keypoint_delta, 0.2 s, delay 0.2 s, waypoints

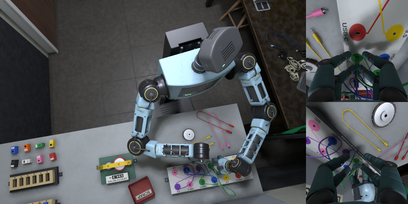R 265 1044 -41, 22 97 -13, 51 0 86, 31, tips 19 -23 131, 19 23 131, -19 24 131, -19 -24 131. L 370 1133 -96, -24 97 -6, 18 -1 -98, 23, tips 19 19 131, 19 -20 131, -19 -8 130, -19 9 130. Base. Camera 1209, 0 97 25, 100 0 0

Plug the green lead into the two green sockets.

R501500498497500496502500504t500500500i500500500m500500500r500499500 L499508500502500504503500496t500500500i500500500m500513497r500489498 B500500500
